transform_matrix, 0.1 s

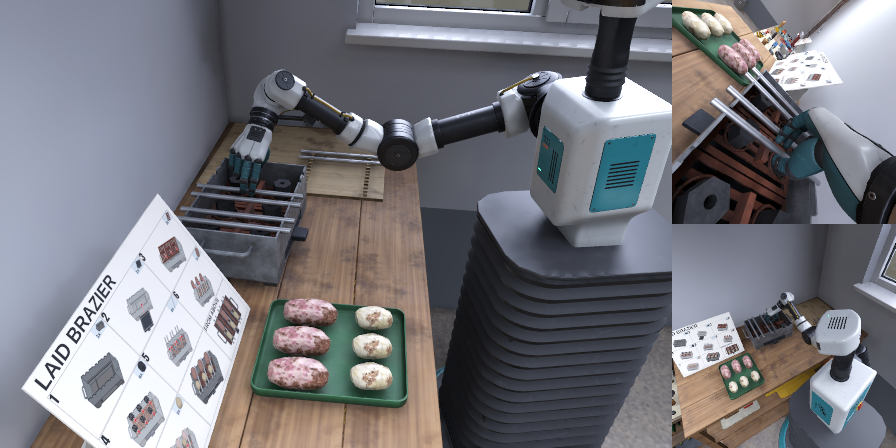R 689 -188 939, 24 15 -96, 24 95 21, 17, tips 16 31 124, 24 63 126, 7 63 125, -10 42 63, -22 40 58. Base. Camera 638 867 1561, -12 -82 -57, -99 12 3
matrix: -0.942 0.241 0.235 0.689 0.279 0.949 0.148 -0.188 -0.187 0.205 -0.961 0.939; gripper: 0.017; thumb: 0.016 0.031 0.124; index: 0.024 0.063 0.126; middle: 0.007 0.063 0.125; ring: -0.010 0.042 0.063; little: -0.022 0.040 0.058
base: 0.000 0.000 0.000

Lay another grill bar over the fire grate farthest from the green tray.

matrix: -0.942 0.241 0.235 0.681 0.280 0.949 0.148 -0.199 -0.187 0.205 -0.961 0.963; thumb: 0.016 0.030 0.124; middle: 0.007 0.062 0.125; ring: -0.010 0.042 0.064
